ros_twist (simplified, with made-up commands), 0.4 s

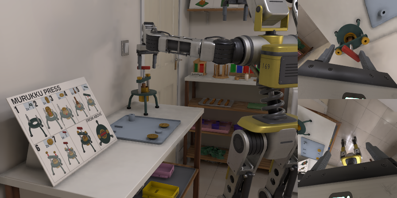R 400 -43 504, 0 0 -100, 0 -100 0, 110. L 536 401 249, 7 2 -100, -18 98 1, 76. Base. Camera -1138 888 486, 93 -28 -23, -29 -96 0

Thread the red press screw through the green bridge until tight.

right_twist: {linear: {x: 0.000, y: 0.000, z: 0.000}, angular: {x: 0.00, y: 0.00, z: 0.00}}
right_gripper: {position: 0.110}
left_twist: {linear: {x: 0.084, y: -0.012, z: -0.001}, angular: {x: -0.03, y: -0.01, z: 0.27}}
left_gripper: {position: 0.076}
cmd_vel: {linear: {x: 0.000, y: 0.000}, angular: {z: 0.000}}
